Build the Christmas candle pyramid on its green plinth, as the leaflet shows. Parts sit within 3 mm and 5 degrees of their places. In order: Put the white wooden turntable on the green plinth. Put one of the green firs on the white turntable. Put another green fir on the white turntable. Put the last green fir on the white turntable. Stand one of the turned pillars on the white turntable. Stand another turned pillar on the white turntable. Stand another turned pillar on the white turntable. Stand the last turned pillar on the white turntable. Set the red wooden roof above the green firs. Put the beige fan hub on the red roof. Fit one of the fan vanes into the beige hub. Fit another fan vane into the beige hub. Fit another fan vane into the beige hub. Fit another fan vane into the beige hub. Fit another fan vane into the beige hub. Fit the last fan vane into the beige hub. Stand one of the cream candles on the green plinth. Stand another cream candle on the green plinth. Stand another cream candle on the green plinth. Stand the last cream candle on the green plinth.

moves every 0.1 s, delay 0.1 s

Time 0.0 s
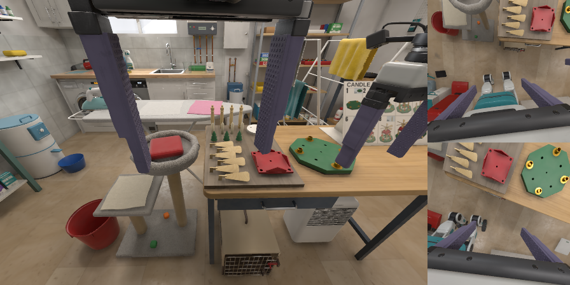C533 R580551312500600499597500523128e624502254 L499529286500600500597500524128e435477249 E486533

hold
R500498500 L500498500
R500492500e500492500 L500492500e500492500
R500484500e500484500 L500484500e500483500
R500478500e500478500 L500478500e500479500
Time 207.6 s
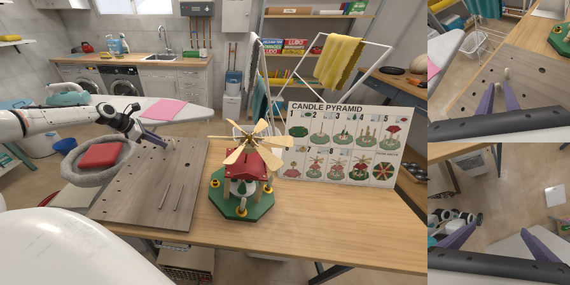C539 R618598200499600500585501448128e592512133 L443618391555577534552500415014e384540301 E531539

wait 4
L499500500
hold
hold
hold
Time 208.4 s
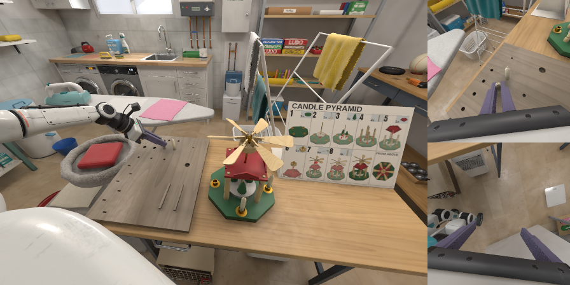C539 R618598200499600500585501448128e592512133 L443618391555577534552500415012e384540301 E531539

L500491500
L502482498
L510477492
L521475485500502500500
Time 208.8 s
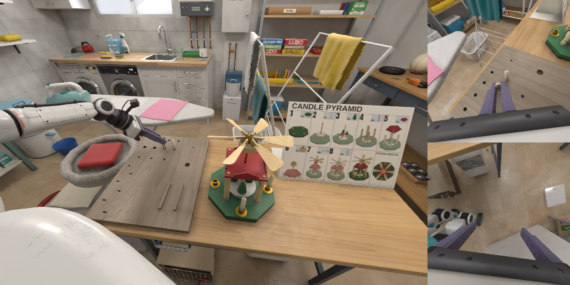C539 R618598200499600500585501448128e592512133 L444612391555577534553500415012e383541300 E531539

L534476474500509500500
L543479465500516500500
L548485460499520500500
L550491457499523499500
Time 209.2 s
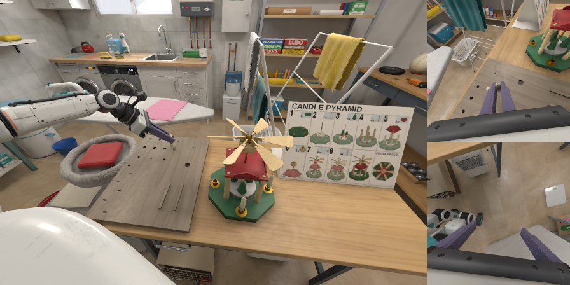C539 R618598200499600500585501448128e592512133 L459603378559577525538501408012e381542297 E531539

L550495456499525499500
L549498456500526500500
L548503455500525500500
L547505456500522499500
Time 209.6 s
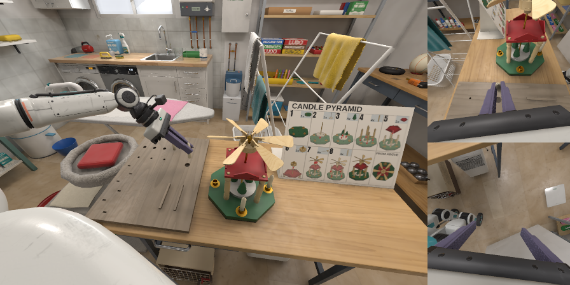C539 R618598200499600500585501448128e592512133 L481601359563577501501500400012e386538303 E531539

L544508458500518499500
L540510462500514500500
L530508471500508500500
L520506482
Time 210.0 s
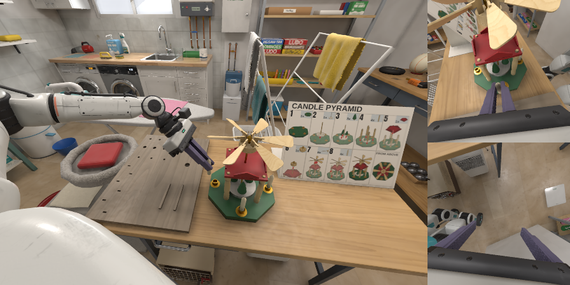C539 R618598200499600500585501448128e592512133 L500605341562577485476500403012e395535313 E531539

L509503491
hold
hold
L500500501
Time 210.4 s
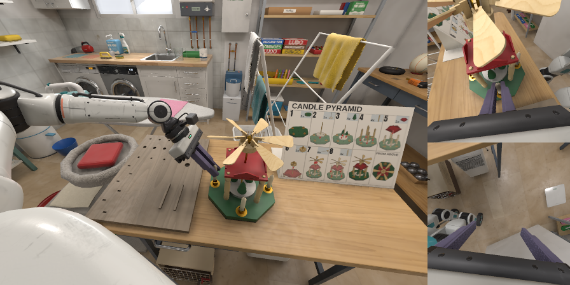C539 R618598200499600500585501448128e592512133 L503606338562577485476500403012e397535315 E531539

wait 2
L500501500
L501503499500500499500
L501505499
L500505500
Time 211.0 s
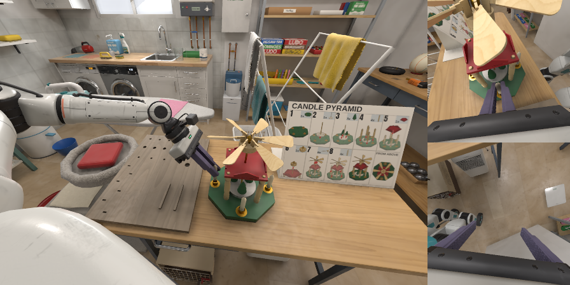C539 R618598200499600500585501448128e592512133 L504607338562577485476500403012e397535315 E531539

L499506500
L500506500
L500505500
L500505500
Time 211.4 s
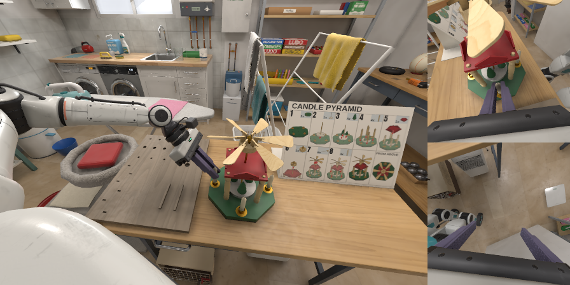C539 R618598200499600500585501448128e592512133 L504609338563576484475500403012e398536315 E531539

L500506500
L500506500
L500504500
hold
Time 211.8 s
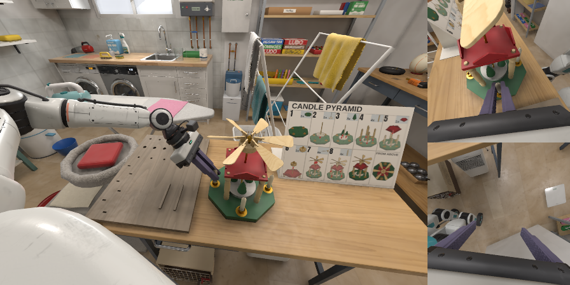C539 R618598200499600500585501448128e592512133 L504612338563576484476500403012e398537315 E531539

hold
L500501500500500500516
hold
hold
hold
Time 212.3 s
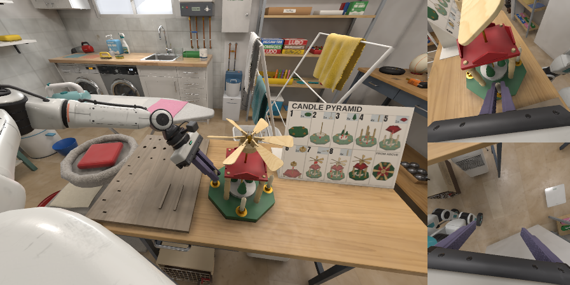C539 R618598200499600500585501448128e592512133 L504612338563576485476500403014e398537316 E531539

hold
hold
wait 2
L494492502
L487485503
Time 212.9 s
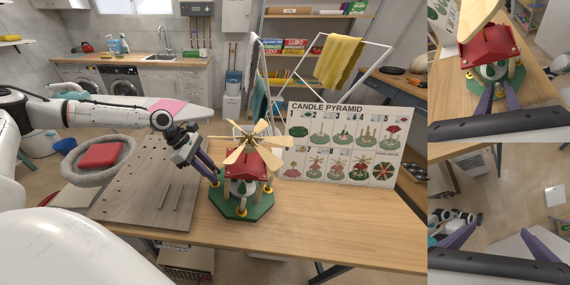C539 R618598200499600500585501448128e592512133 L503612338562577484475500403028e398537315 E531539

L483481504
L480480505
L471479510499498499500
L459481515499495499500
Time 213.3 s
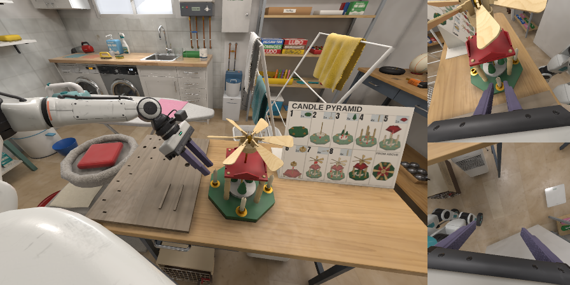C539 R618598200499600500585501448128e592512133 L495603340563576485476501403028e392537310 E531539

L450487523499490497500
L447494530499486495500
L447500536499483494500e482513470
L450505541500481494500e487513475
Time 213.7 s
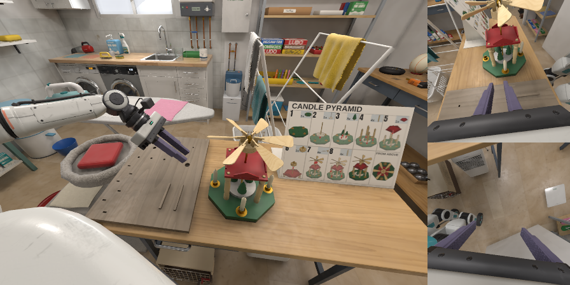C539 R618598200499600500585501448128e592512133 L473598351569572496493500400028e381541297 E531539

L454510545500480494500
L459513549501480494500
L465518550501483495500
L473519549501485496500
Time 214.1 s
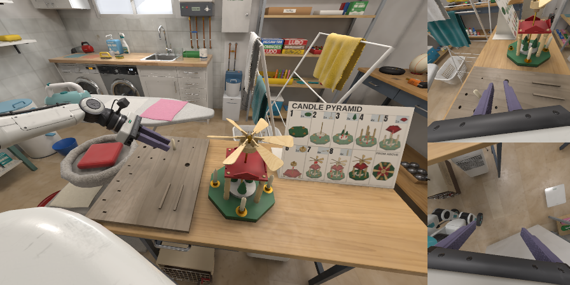C539 R618598200499600500585501448128e592512133 L454603371574565517522500403028e378545290 E531539

L483516539501490498500
L491512527501495499500
L497507514501498500500
hold
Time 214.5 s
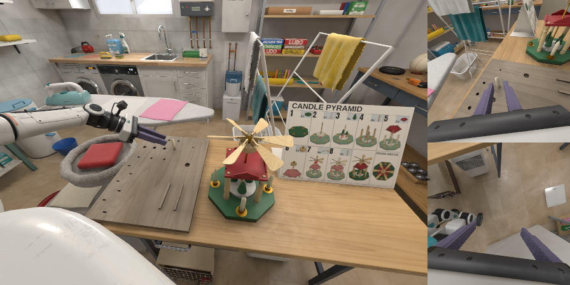C539 R618598200499600500585501448128e592512133 L447609386574562526534499406028e382542299 E531539

hold
hold
L506505501
L511510503
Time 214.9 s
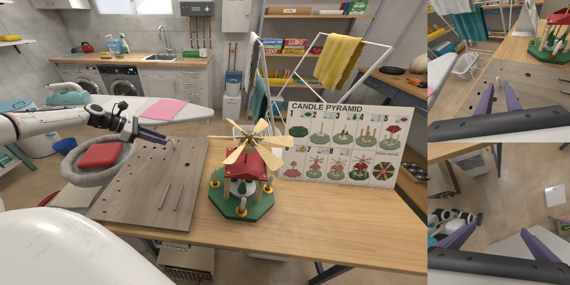C539 R618598200499600500585501448128e592512133 L447609387574562527535500406028e383542299 E531539

L515513504
Re500499500 L516513505e509502511
L514512505e508504509
L511511504e508503508
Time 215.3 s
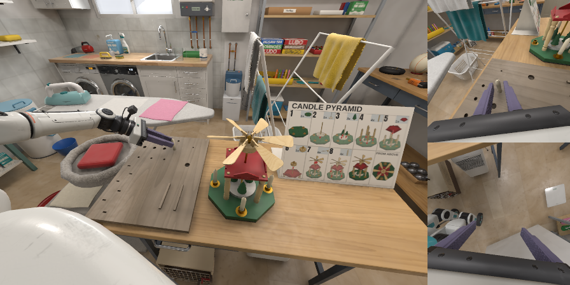C539 R618598200499600500585501448128e592512133 L453615389574562527534500406028e386541304 E531539

L507504503e504502504
L502502501
hold
L500500500500500500472
hold
